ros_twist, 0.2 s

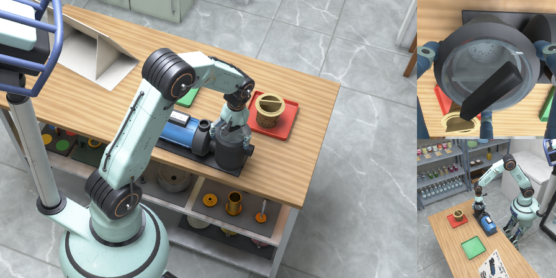R 449 -134 166, -1 0 -100, 35 94 0, 116, tips 0 -66 147, 58 33 147, -57 32 147. Base. Camera -503 -555 1625, 50 27 -82, 50 -86 2

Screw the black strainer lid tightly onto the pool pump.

twist: {linear: {x: 0.000, y: 0.000, z: 0.000}, angular: {x: -0.01, y: -0.01, z: -1.97}}
gripper: {position: 0.101}
thumb: {thumb_x: 0.000, thumb_y: 0.000, thumb_z: 0.000}
index: {index_x: 0.000, index_y: 0.000, index_z: 0.000}
middle: {middle_x: 0.000, middle_y: 0.000, middle_z: 0.000}
cmd_vel: {linear: {x: 0.000, y: 0.000}, angular: {z: 0.00}}
